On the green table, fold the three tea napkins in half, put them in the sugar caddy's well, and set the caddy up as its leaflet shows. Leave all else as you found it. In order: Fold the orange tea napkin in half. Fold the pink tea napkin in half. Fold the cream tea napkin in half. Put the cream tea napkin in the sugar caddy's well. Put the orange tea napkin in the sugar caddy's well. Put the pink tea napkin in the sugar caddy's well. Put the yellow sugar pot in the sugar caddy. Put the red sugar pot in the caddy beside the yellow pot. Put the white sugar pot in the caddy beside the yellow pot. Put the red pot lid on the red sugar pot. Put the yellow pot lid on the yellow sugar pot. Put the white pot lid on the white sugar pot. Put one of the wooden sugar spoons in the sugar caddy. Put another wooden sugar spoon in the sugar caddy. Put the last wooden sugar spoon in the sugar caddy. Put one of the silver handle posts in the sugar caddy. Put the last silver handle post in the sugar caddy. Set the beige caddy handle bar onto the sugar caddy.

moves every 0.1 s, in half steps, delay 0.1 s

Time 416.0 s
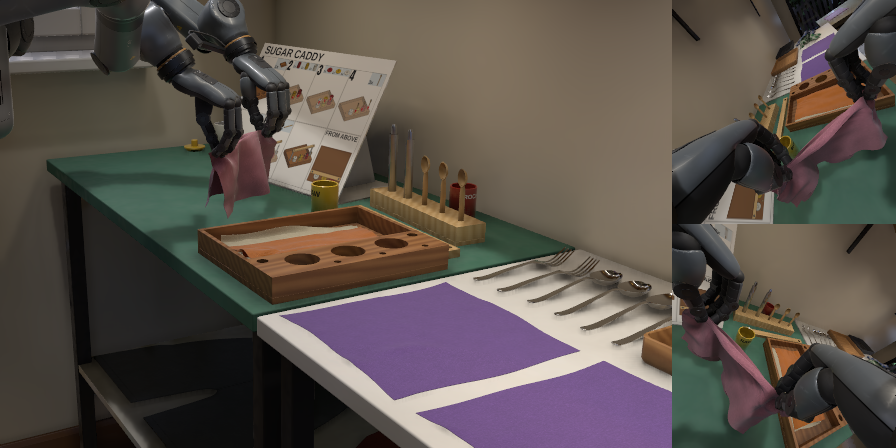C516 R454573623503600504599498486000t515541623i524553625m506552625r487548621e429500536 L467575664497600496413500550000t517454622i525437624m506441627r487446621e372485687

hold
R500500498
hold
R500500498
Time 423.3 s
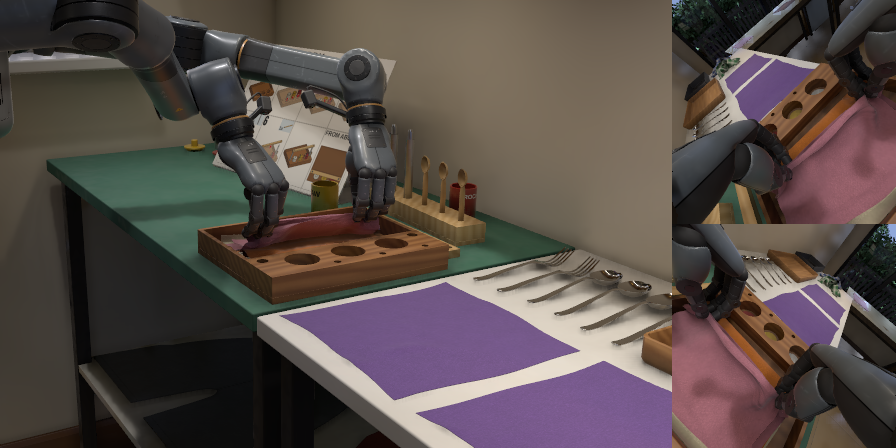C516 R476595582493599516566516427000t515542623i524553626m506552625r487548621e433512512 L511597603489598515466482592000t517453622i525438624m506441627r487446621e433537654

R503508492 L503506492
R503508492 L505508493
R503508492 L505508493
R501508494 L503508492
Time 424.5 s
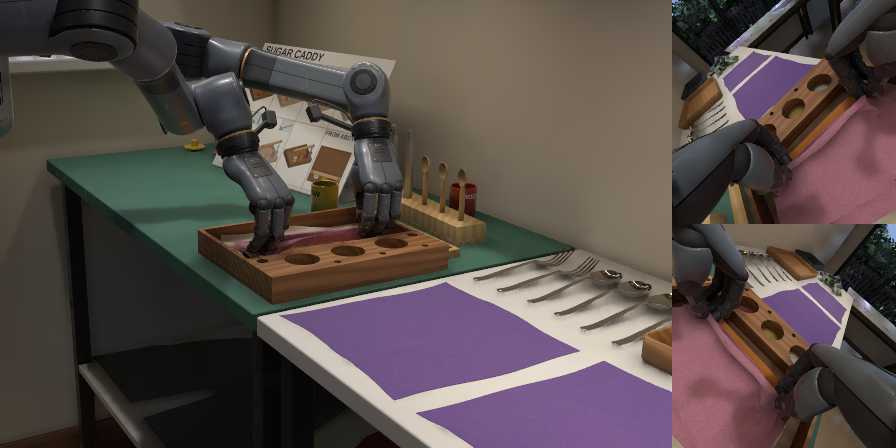C516 R478600578494599515566515426000t515542623i524553626m506552625r487548621e433514511 L513602599489598515466482592000t517453622i525438624m506441627r487446621e435539649

hold
Rt507536479 Lt506467480
Rt505527486i498481491m500491494r500502500 L500500500498500500500t504476487i499514495m500514493r500499500
R498500502t503512495i499492496m500497497r500504500 L500498502t501495497i499509499m500507496r500497500
R498498502t502494500i501506499m500507499r499512500 Lt500512501i500502501m500499498r499493500
R498498502t502497501i500501499m500502500r499506500 L500498502498500500500i500504501m500500498r500496500
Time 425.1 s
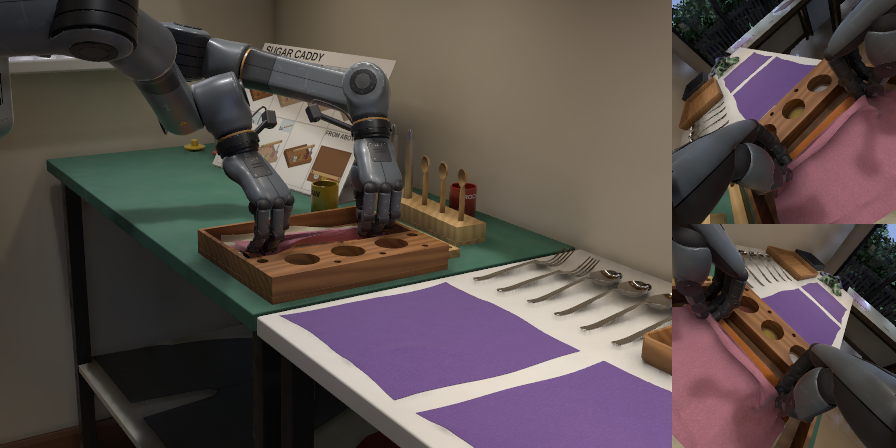C516 R478600578494599515566515426000t515542623i524554626m506553625r487549621e433514511 L513602599489598514466483593000t517455622i525438624m506442626r487445621e435539649

R498498502498500500500t502491501i501506499m500507500r499508500 Lt500516501i500497500m500494499r499493500
R498494502498500498500t500494501i500503500m500503500r500503500 L498494502498500500500t500507501i500499500m500498500r500498500
R500480502497500495500t500491500i501508500m500508500r499508500 L498482502496500499500t500507500i501494500m500493500r499494500
R499468504495500495500t499498500i500502500m500502500r500502500 L495468503494500497500t500501500i500497500m500497500r500498500
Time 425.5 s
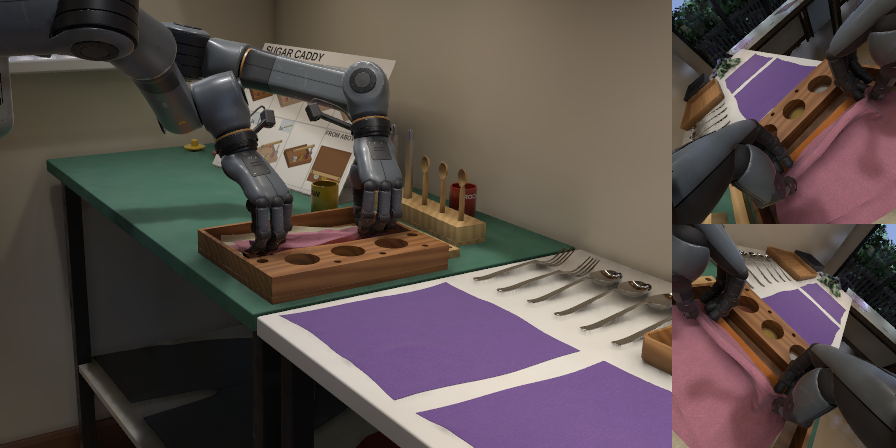C516 R477599578494599514566514426008t517535624i525559624m506559625r486559621e433514511 L513601600489599513466484593015t517469624i525439625m506439624r486438621e434539650

R495460507493498495500t500494500i501506500m500506500r499506500 L492458509492498497500t500504500i501495500m500495500r500495500
R492458509493496495500t500498500i500502500m500502500r500502500e496470509 L489456516491496496500t500502500i500498500m500498500r500498500
R489458514495492495500t500494500i501506500m500505500r499506500 L482460523492492499500t500503500i500497500m500497500r500496500
R487462518495490495500t500498500i500502500m500502500r500502500 L477464528492490499500r500498500
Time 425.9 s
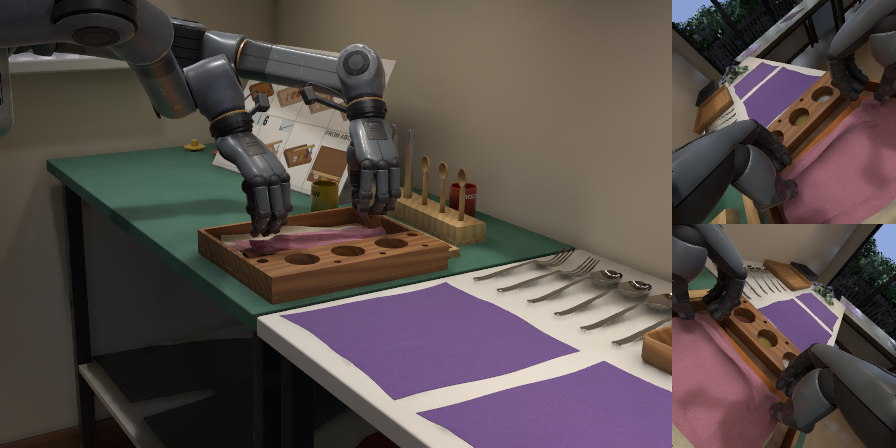C516 R476591579498600509568508427019t517529624i525565624m506565625r486565621e433509513 L512593601492599508465490593022t517473624i525434625m506434624r486434621e432537657

R484466519495490493500t500496500i500504500m500504500r500504500 L476466532492490497500t500503500i500497500m500498500r500498500
R484466519495490495500t500498500i500502500m500502500r500502500 L476466532492490497500m500498500r500498500
R487466518495490495500t500497500i500502500m500503500r500502500 L478466531492492499500t500502500i500498500m500498500
R487470516495492495500i500501500r500501500 L479470527494492499500
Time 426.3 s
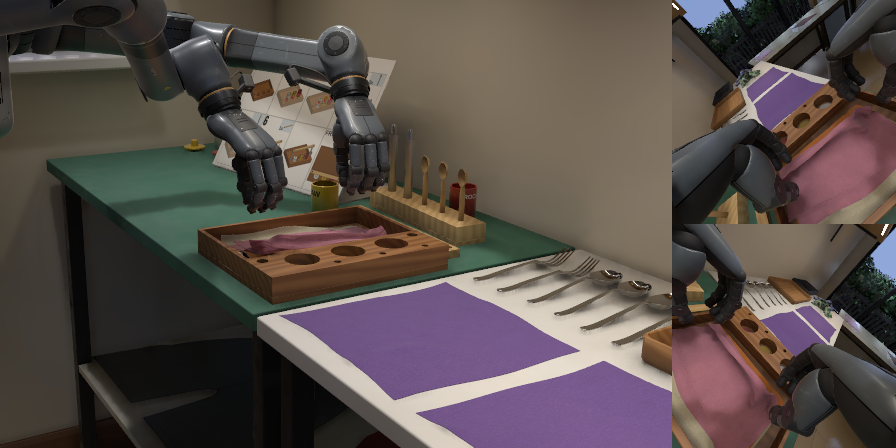C516 R473583583502600506573503432027t517525624i525568624m506568625r485569621e432504515 L507585608494600502457496590028t517475623i526431625m506431624r485431621e425534669

R492478511496494497500t500499500m500501500 L484478519496494499500
R495486507498496498500 L490486512498496500500
hold
hold
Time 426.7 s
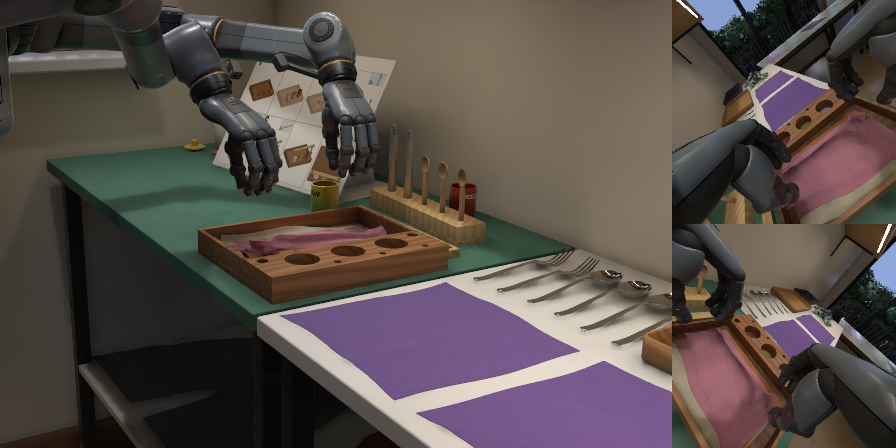C516 R471578586504600503576499436029t517524624i526569624m506570625r485570621e431502516 L503580612495600498453499588030t517476623i526430625m506430624r485430621e421532676

L500500500500500500500
hold
Rt500499500i500501500m500501500r500501500 L500500500t500501500i500499500m500499500r500499500
R500502500498500500500 L502502498498500498500
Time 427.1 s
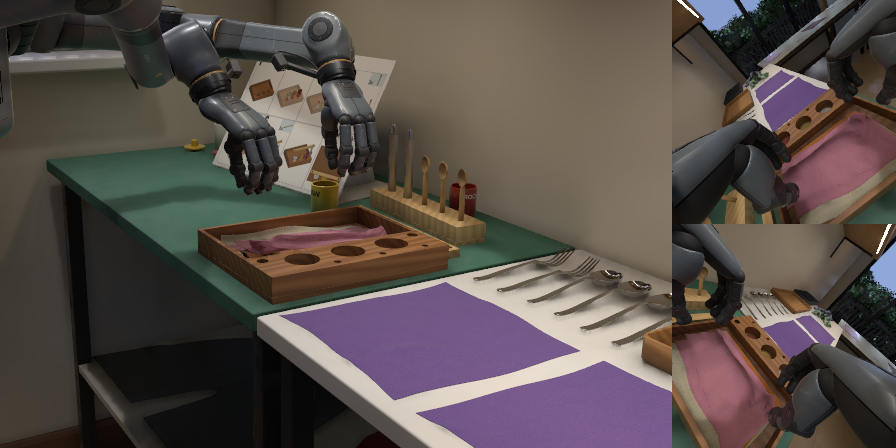C516 R471578586505600503576498436029t517524624i526569624m506570625r485570621e431501516 L503580612495600498453499588030t517476623i526430625m506430624r485430621e420532676

R504504499494502497500t500497500i500503500m500502500r500503500 L505506497494502497500t500503500i500498500m500498500r500498500
R508508499491506494500t500497500i500503500m500502500 L509510494491504494500t500503500i500497500m500497500r500497500
R510512502489508492500m500502500r500502500 L514514490487504492500
R510516500488508490500t500496500i500504500m500504500r500504500e499504538 L514518490484504489500t500504500i500496500m500496500r500496500
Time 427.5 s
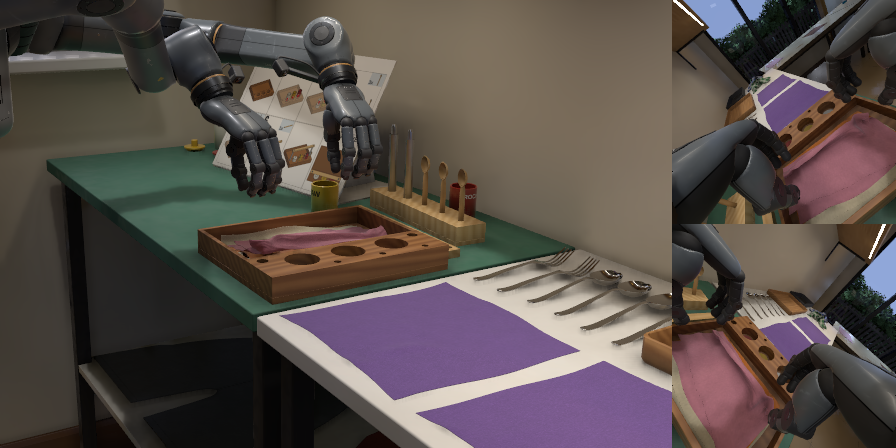C516 R473579586507600498574493434035t517521624i526572624m506572625r485573621e432502519 L505582611498600493455505589035t517479623i526428625m506427624r485427621e420534676

R513516498486510487500t500498500i500502500m500502500r500502500 L514520488484504489500t500503500i500498500m500498500r500498500
R512516500484510487500t500495500i500505500m500505500r500505500 L514520488484506489500t500505500i500496500m500496500r500495500
R512516500484510489500t500498500i500502500m500502500r500502500 L515518486484506489500t500502500i500498500m500498500r500498500
R513518498484510489500t500494500i500505500m500505500r499505500 L514520488484506489500t500505500i501495500m500495500r500495500
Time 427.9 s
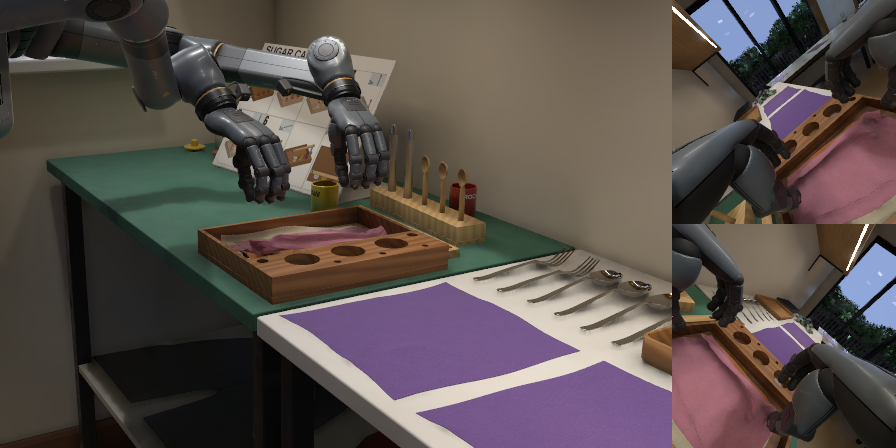C516 R475583585515598486568480430043t517517624i526577625m506577625r485577621e431504528 L508586608506598481459520589043t517483623i526424625m506424625r485423621e420541675

R513518498486508489500t500498500i500502500m500502500r500502500 L517520487484504489500t500502500i500498500m500498500r500498500
R513518498488508490500t500495500i500505500m500505500r500505500 L515522486486504489500t500505500i500495500m500495500r500495500
R511520494490506490500 L513522486487504492500
R510524488491504492500 L513524484489502494500
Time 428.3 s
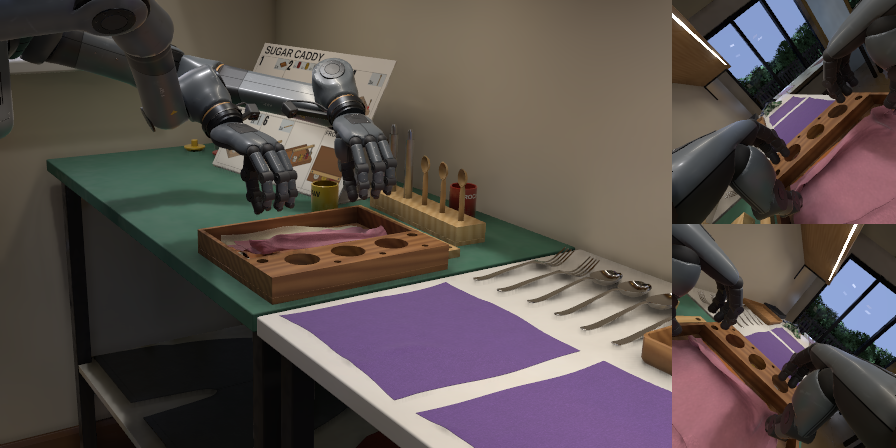C516 R478587585521595475561467428051t516513624i527581625m506581625r484581621e431509536 L512590605512594470464533587051t516487623i527419625m506419625r484419621e419549672

R509524485493500495500 L511528484491500496500
R509522483495500495500 L509526483492500497500
R510522481495500495500 L510524481494500497500
R510516477 L512516478
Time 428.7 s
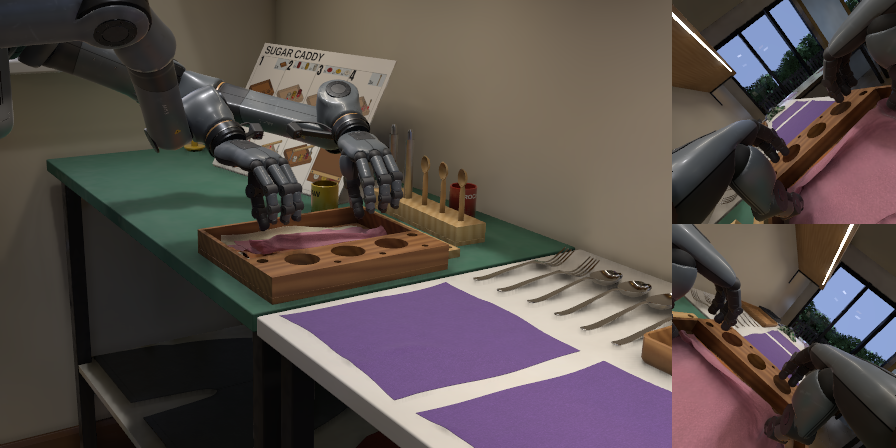C516 R481592582524592470559462429054t516511624i527582625m506583625r484583621e431513538 L514595602514592463466539585055t516488623i527418625m506417625r484417621e420555667

R513508474 L515508474498500500500
R516502470e503490482 L518502471
R518502471 L518500471
R517504475 L515502472
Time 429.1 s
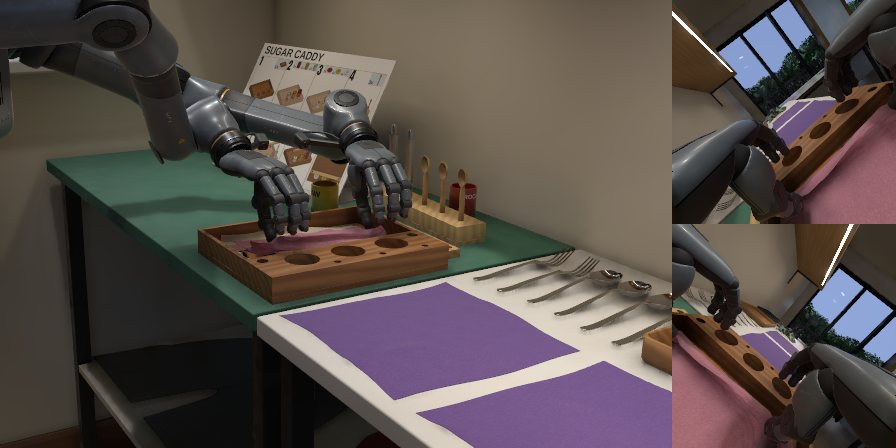C516 R484594575526592469559460430054t516511624i527582625m506583625r484583621e431513536 L518598595515591462466541585055t516488623i527418625m506417625r484417621e423556661

R513512476 L515506474
R512518478 L512510480
R510520481 L510512481
R506516489 L506510489
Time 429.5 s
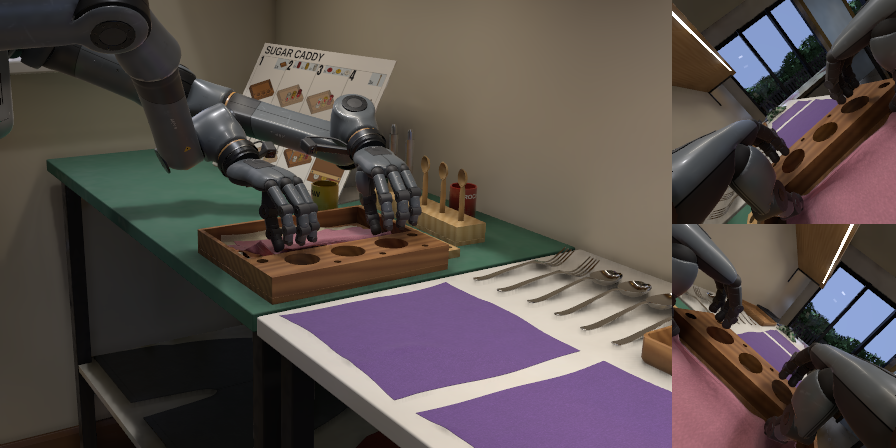C516 R487597570526592469559460430055t516511624i527582625m506583625r484583621e432513532 L521599591515591462466541585055t516488623i527418625m506417625r484417621e426556655

R503510494 L503506494
R500504498
hold
L500500500
hold
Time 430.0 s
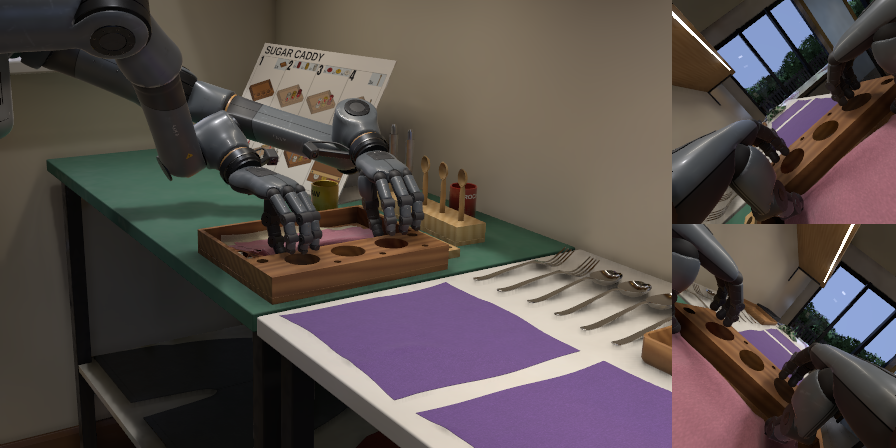C516 R488599569526592469559460430055t516511624i527582625m506583625r484583621e433515532 L522601589515591462466541585055t516488623i527418625m506417625r484417621e427556653

hold
R500502500 L500500500
L500502500
R500504500 L500504500
R500506500 L500506500
R498506500 L498506500
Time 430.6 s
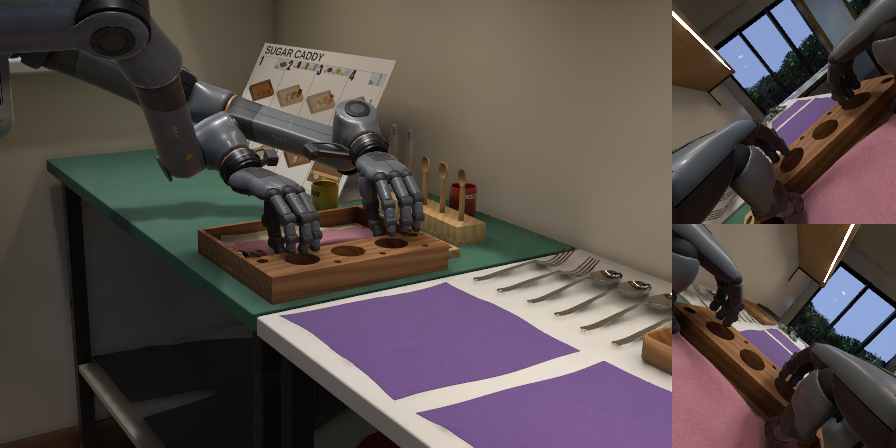C516 R488599569526592469559460430054t516511624i527582625m506583625r484583621e433515532 L522601589515591462466541585055t516488623i527418625m506417625r484417621e427557653

R498504500 L498504500
R500502500
hold
hold
